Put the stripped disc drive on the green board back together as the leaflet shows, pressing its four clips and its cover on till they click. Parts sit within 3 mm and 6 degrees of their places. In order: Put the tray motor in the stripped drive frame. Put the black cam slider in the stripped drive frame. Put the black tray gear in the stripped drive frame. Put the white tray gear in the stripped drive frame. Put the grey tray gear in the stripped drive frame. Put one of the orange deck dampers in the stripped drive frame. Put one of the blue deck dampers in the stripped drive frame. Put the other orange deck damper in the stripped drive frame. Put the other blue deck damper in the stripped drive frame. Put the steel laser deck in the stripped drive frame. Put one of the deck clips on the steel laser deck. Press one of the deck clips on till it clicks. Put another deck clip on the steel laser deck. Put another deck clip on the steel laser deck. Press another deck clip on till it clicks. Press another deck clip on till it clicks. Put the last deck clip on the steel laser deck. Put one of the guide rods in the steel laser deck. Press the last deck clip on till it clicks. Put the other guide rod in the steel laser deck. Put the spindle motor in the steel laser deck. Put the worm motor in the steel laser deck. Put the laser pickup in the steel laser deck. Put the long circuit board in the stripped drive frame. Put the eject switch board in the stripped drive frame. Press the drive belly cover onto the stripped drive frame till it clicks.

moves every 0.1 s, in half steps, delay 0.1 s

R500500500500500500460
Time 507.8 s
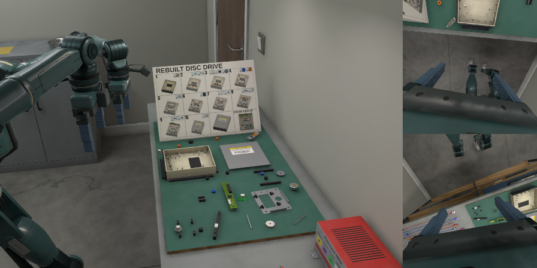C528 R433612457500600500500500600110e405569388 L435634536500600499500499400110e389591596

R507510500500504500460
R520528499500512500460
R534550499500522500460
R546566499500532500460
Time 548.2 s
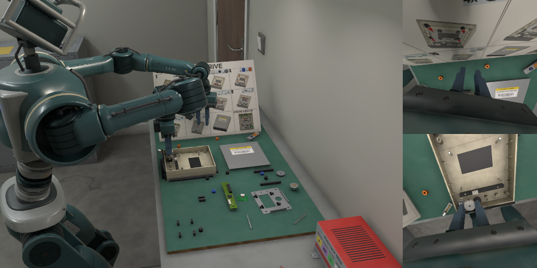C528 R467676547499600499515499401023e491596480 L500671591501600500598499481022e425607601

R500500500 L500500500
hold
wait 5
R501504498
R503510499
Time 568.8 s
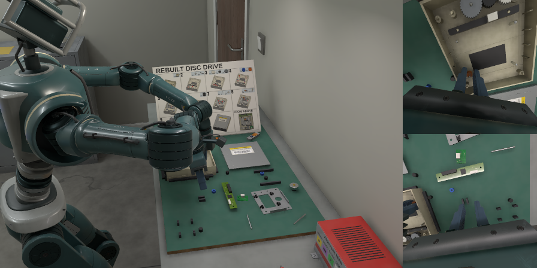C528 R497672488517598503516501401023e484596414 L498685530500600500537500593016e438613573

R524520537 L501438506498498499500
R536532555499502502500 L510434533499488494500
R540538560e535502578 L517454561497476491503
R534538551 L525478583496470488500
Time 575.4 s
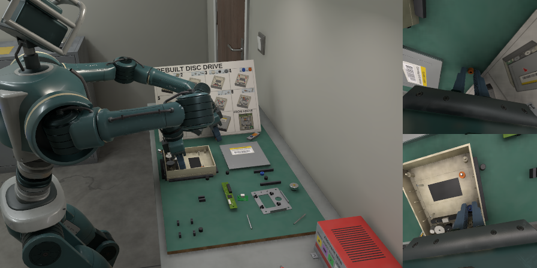C528 R481683528517599504515501401011e495598462 L515687589530595509468501595019e427615597

hold
hold
hold
R500502500500500500510 L500500500500500500489
R500502500500500500504
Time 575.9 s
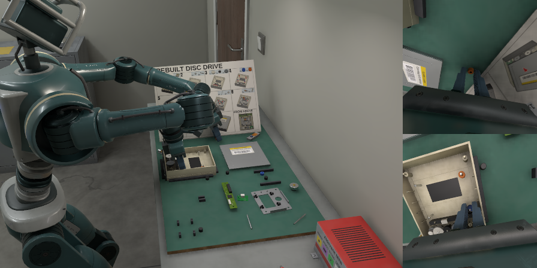C528 R481685528517599504515501401011e495599462 L515687589530595509468501595018e427615597

hold
R501502498
hold
hold
R502482501
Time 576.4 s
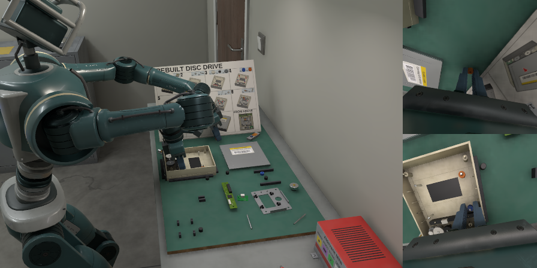C528 R481685528517599503515501401016e495599462 L515687589530595509468501595012e427615597

R502464501 L500498500
R500450500e497466491 L500484500
R501448498500502500500 L500470500
R514452490500514500500 L498456492500510500500
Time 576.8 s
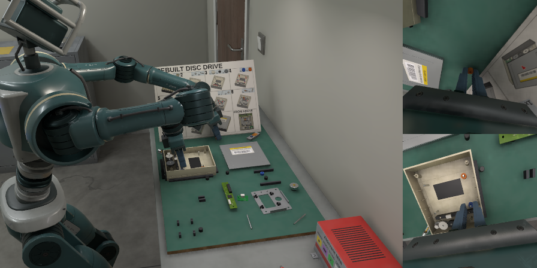C528 R481679528517599504515501401015e495595461 L515686589530595509468501595012e427615597

R528464480500528500508 L498454482500522500500
R540476471500536500500 L498454463500530500500
R548488467500538500500 L497460446500534500500
R550496463500538500500 L496468433500534500500
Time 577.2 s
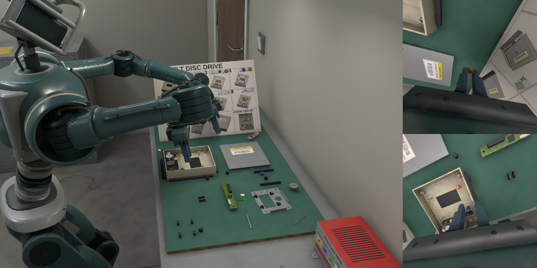C528 R487670524517599500495501400023e495591456 L514676583531595504484501599012e426610600

R548500462499538502500 L495480427499534502500
R550500463498538499500 L496488426499536502500
R550500463498538499500 L496490426500536500500
R550500463500538500500e496496476 L494494425500534500500
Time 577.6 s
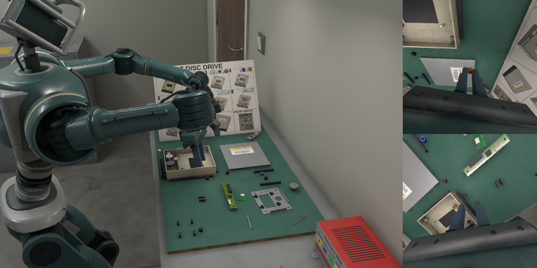C528 R498670516516599495468501405023e494592449 L513672568531595496510501599012e427607598

R551502462500538500500 L495496423500534500500
R551500462500538500500 L495498423500536500500
R550500463500538500500 L496498426498536499500
R550500463500538500500 L497500428498532499500
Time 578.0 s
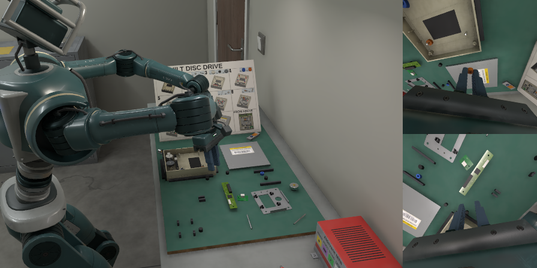C528 R508670508514599491443501418023e494592443 L512671552529595489535500594012e430608593

R550502463498538499500 L495504435500530500500
R550502463500538500500 L496512452500524500500
R550502463500538500500 L499514468500518500500
R550502463500536500500 L500510486
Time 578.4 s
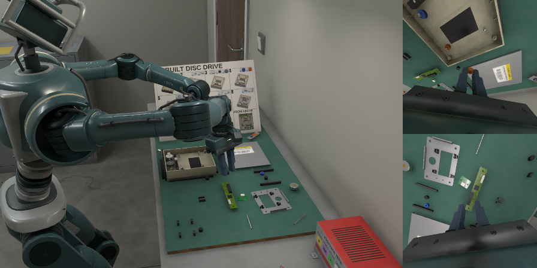C528 R519670501511599488422500437023e493593439 L511672540527595483553500585012e432609588

R550502463498536499500
R546508466500536500500 L499500502500500500500
R541512470500536500500
R531516478500528500500 L500500500
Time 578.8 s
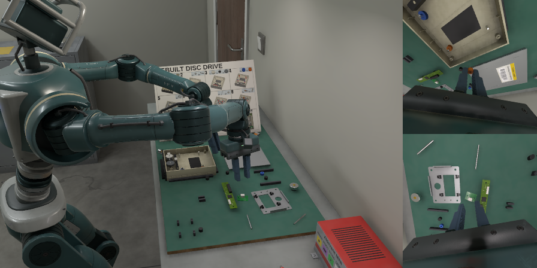C528 R529671494507599485409500460023e493595438 L511673539526595483555500584012e433610587

R520514484498520499500
R509510494
hold
hold
